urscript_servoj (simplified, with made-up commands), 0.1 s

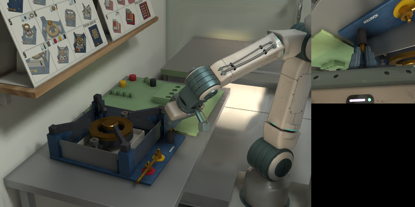R joints -47 -17 0 123 -38 71 92, 356 121 75, 49 -33 -81, 57 83 1, 10. Torso joints 142. Base. Camera 58 1060 623, 31 -85 -43, -94 -34 -1
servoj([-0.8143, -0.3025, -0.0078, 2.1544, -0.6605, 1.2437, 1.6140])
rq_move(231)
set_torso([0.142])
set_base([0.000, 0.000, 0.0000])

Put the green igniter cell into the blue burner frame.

servoj([-0.8156, -0.3051, -0.0093, 2.1593, -0.6616, 1.2369, 1.6085])
rq_move(198)
set_base([0.000, 0.000, 0.0003])
